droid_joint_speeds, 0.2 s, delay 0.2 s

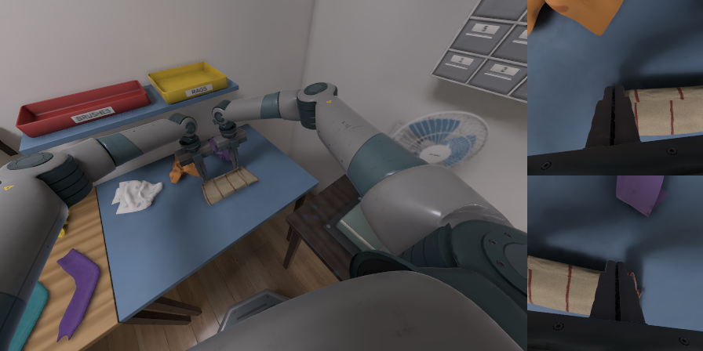R joints 87 18 -107 65 97 -76 34, 715 -134 53, -8 -2 -100, 21 -98 1, 2. L joints 81 10 -96 65 90 -81 67, 685 16 54, -9 -2 -100, 20 -98 0, 2. Torso joints 711. Base. Head -23 49. Camera 129 -31 652, 60 -25 -76, -38 -92 0

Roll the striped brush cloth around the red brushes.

[-0.01, -0.03, 0.01, -0.08, 0.01, -0.01, -0.04, 1.00, -0.01, -0.02, 0.00, -0.06, 0.00, 0.00, -0.04, 1.00, 0.000, 0.000, 0.000, 0.00, 0.00, 0.00]
